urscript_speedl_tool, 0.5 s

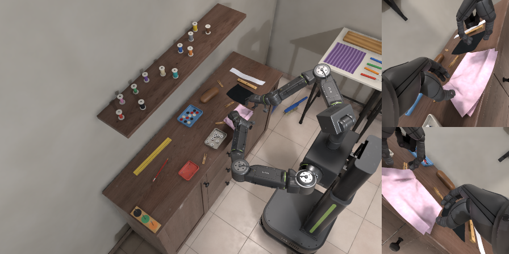R 268 1608 1217, -22 97 14, -83 -26 50, 28, tips 13 19 104, 20 60 106, 6 59 105, -8 34 55, -17 33 50. L 162 1608 1118, -7 97 25, 25 26 -93, 28, tips 13 -19 104, 20 -60 106, 5 -60 105, -8 -34 55, -18 -33 50. Base. Camera 1903, -6 83 55, 100 7 0

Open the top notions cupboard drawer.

speedl(in_tool([0.132, -0.086, 0.019, -0.49, 0.11, -0.13]), a=5) # right
rq_move(104) # right
set_thumb([0.000, -0.020, 0.000]) # right
set_index([0.000, 0.021, 0.000]) # right
set_middle([0.000, 0.021, 0.000]) # right
set_ring([0.000, 0.000, 0.000]) # right
set_little([0.000, 0.000, 0.000]) # right
speedl(in_tool([-0.017, -0.020, 0.008, -0.12, -0.04, -0.30]), a=5) # left
rq_move(127) # left
set_thumb([0.000, 0.011, 0.000]) # left
set_index([0.000, -0.012, 0.000]) # left
set_middle([0.000, -0.011, 0.000]) # left
set_ring([0.000, 0.000, 0.000]) # left
set_little([0.000, 0.000, 0.000]) # left
set_base([0.000, 0.000, 0.000])
